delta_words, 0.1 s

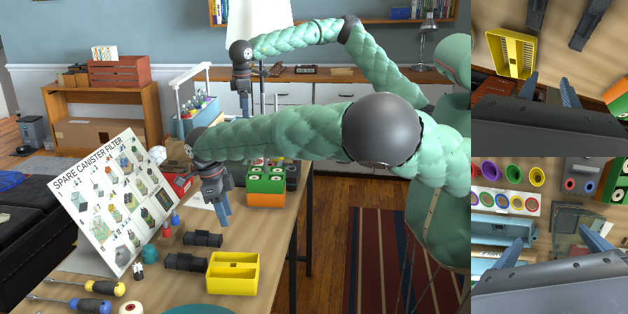R 7 470 1545, 0 100 0, 7 0 -100, 110. L -56 588 990, 22 98 -3, 14 -1 99, 44. Base. Camera 717, -2 39 92, 100 5 0

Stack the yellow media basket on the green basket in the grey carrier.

R right 0 tipaway 0 L left 13 down 10 near 46 ccw 1 tipright 1 B500500500
